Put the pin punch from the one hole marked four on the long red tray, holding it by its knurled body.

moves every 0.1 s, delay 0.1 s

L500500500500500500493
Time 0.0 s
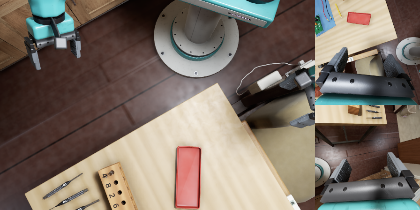C584 R438683292490574434422453459094 L583678262451580465497539592094

L495501498500500501500
L486503494501499502492
L474506489502498503500
L463508484503498505493
L456509482503497506500
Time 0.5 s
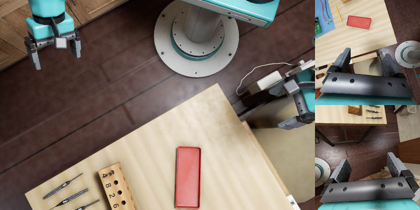C584 R438683292490574434422453459094 L572680258448579466493536593074

L454510481503497507494
L453511481503497507500
L454511481504497507493
L455511481504497507500
L454513480503497506493
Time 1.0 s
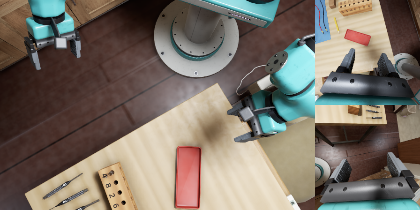C584 R438683292490574434422453459094 L546686248441574468483527595061

L455514481503497506500
L455514482503497507494
L455515481503497507500
L456516482503497507493
L457517482503497507500
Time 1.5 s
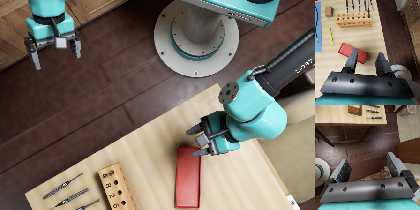C584 R438683292490574434422453459094 L523694238435569469476520595043

L457519482503498507494
L458521482503497506500
L458522482504497506496
L460524484503497507500
L462528484503497507500
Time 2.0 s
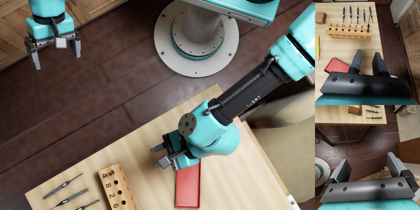C584 R438683292490574434422453459094 L499705229428563470469510595031

L465530485503497507500
L470532487503498506500
L479527490502498505500
L486521493502498504500
L494510497
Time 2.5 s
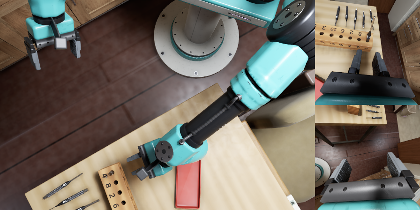C584 R438683292490574434422453459094 L483722222423556470463500593031

hold
L500500500
hold
hold
L497501499499500502500
L493503498498500505500
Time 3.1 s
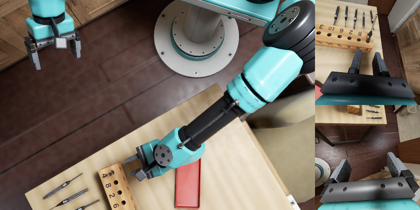C584 R438683292490574434422453459094 L482723222422555469463500593031

L488506496497500508500
L483506493496500511500
L480506492495500513500
L479506491495500514500
L480505491495500513500
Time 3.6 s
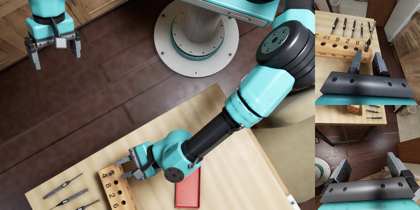C584 R438683292490574434422453459094 L472727218413536466463500593031

L482503492495500511491
L485502493496500508500
L489502495
L494501498
hold
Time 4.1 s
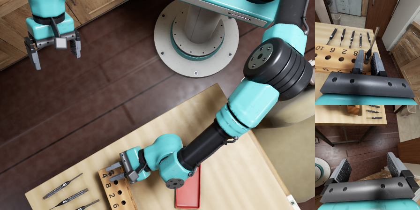C584 R438683292490574434422453459094 L465728215410524464463500593022

hold
L500500500500501500479
hold
hold
hold
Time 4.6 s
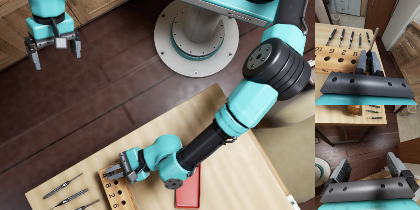C584 R438683292490574434422453459094 L465728215410524465464500593012

hold
hold
L500492500
L500481500
L500470500
L500464500
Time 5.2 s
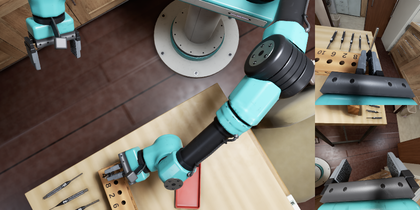C584 R438683292490574434422453459094 L465720215410524465464500593011

L500467500
L500473500
L500485500
hold
hold
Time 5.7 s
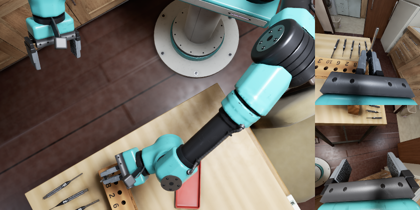C584 R438683292490574434422453459094 L465709215410524465464500593011

hold
L503500500499502499500
L507499500497505496500
L512499500495508492500
L516500500493510490500
L519500499492512489500
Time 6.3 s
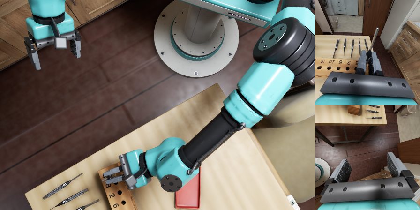C584 R438683292490574434422453459094 L469709215409530472473508596011

L519502499492512489500
L518502500492512489500
L518502500492512489500
L518503499492512488500
L518504499493512489500
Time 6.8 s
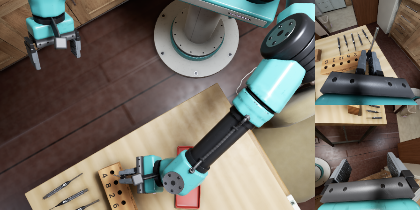C584 R438683292490574434422453459094 L480710215412546487499527596011

L519505500492512489500
L519506499492512489500
L518505499492512488500
L519505499492512488500
L518505500492512489500
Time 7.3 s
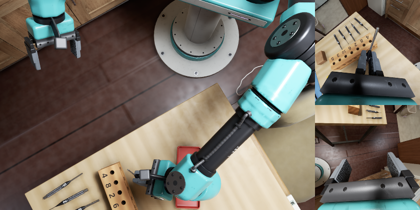C584 R438683292490574434422453459094 L490713214422563498528538588011

L519507499492513489500
L518507499492512489500
L519508498493512489500
L518508499492512489500
L518508499492512489500
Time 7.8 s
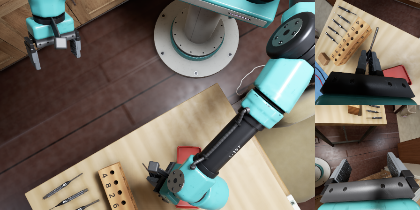C584 R438683292490574434422453459094 L500716214436577504553541574011

L518508499492512489500
L518509498492512488500
L517509498492512489500
L517510498493512489500
L518511498492512488500
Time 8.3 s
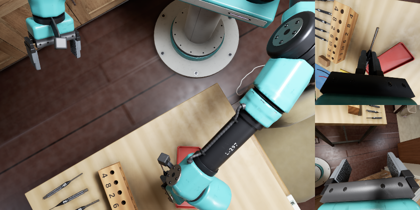C584 R438683292490574434422453459094 L510721213454589504577537552011

L517512498492512488500
L516512498492512489500
L515513498492512489500
L515513498492512489500
L514515498492512489500
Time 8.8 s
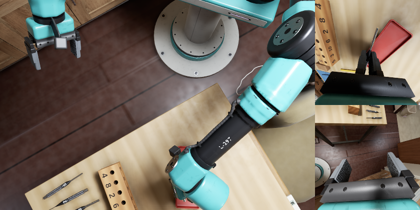C584 R438683292490574434422453459094 L519728211475597498593525528011

L512515498492512489500
L511516498492512489500
L509516498492512489500
L507516498493510490500
L504514499495506494500
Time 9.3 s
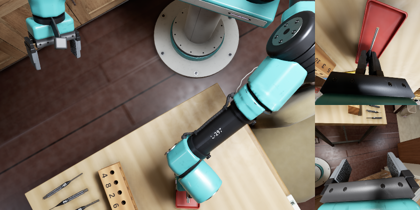C584 R438683292490574434422453459094 L526736210494599486600506502011

L502512500498503498500
L501508500
hold
hold
hold
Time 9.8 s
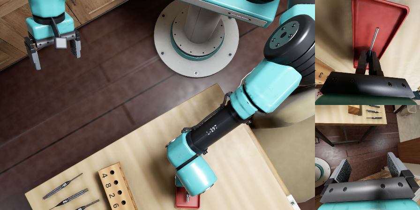C584 R438683292490574434422453459094 L527742210499598483600501496011

L500500500
L500503500
L500505500
L500505500
L500505500
L501505500
L501504500
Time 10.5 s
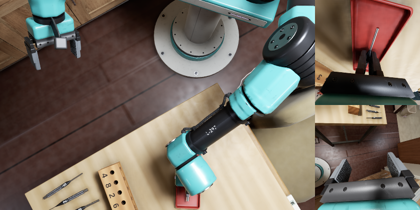C584 R438683292490574434422453459094 L527744210498598483600501496011

L500503500
L500502500
L500502500
L500502500
L500502500
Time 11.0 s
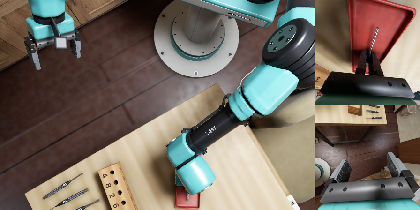C584 R438683292490574434422453459094 L527746210498598483600501496011

L500502500500500499500
L500500500500500500500
hold
hold
hold
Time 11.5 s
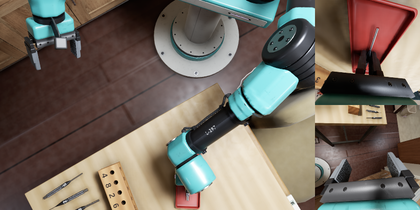C584 R438683292490574434422453459094 L527746210498598482600501496011

hold
hold
L500500500500500500510
L500500500500500499509
hold
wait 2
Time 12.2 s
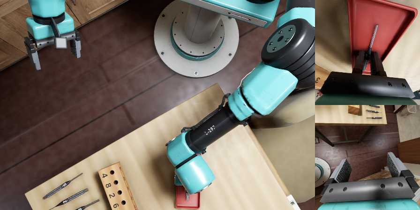C584 R438683292490574434422453459094 L527746210499598482600500496020

L500494501
L500486501500500500506
L501475502498500501500
L502465504496500503512
L504460508492501505500
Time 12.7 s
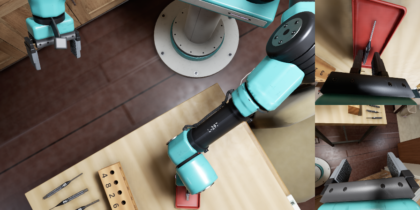C584 R438683292490574434422453459094 L527736211497598479600502496035

L506462510487501507514
L508464514485501509500
L509468517486501509515
L509473519487501508500
L508480518489502506505
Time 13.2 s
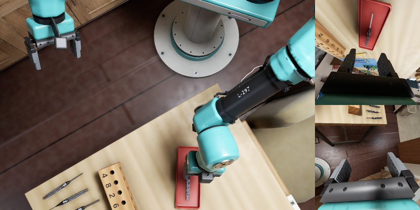C584 R438683292490574434422453459094 L531718218484589457599514492061

L506487514492501505500
L504493510495501504500
L502498504
L501499501
hold
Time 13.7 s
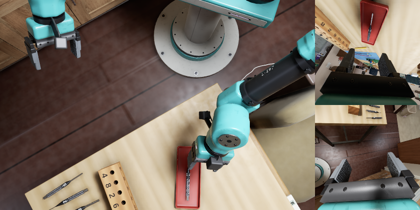C584 R438683292490574434422453459094 L533713224477583448597519488063

hold
hold
hold
hold
hold
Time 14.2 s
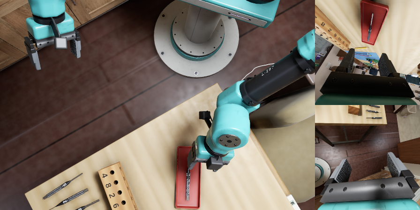C584 R438683292490574434422453459094 L533713224477583448597519488063

hold
hold
hold
hold
hold
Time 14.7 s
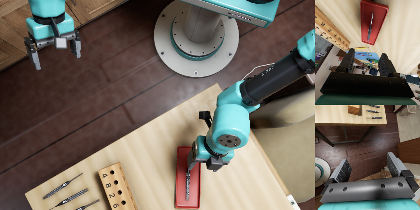C584 R438683292490574434422453459094 L533713224477583448597519488063

done
